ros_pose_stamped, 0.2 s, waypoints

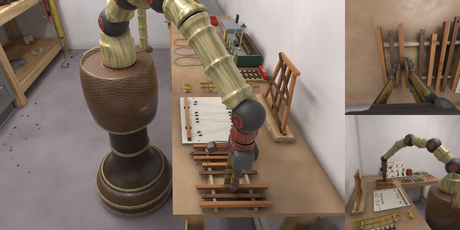R 787 -77 39, 0 1 -100, -75 66 0, 12. Camera 1008 -526 690, -58 52 -63, 67 74 -1
pose: {position: {x: 0.7867, y: -0.0773, z: 0.0394}, orientation: {x: -0.413, y: 0.911, z: 0.004, w: 0.004}}
gripper: {position: 0.0120}

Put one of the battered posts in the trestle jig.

pose: {position: {x: 0.7868, y: -0.0772, z: 0.0463}, orientation: {x: -0.413, y: 0.911, z: 0.004, w: 0.004}}
gripper: {position: 0.0001}
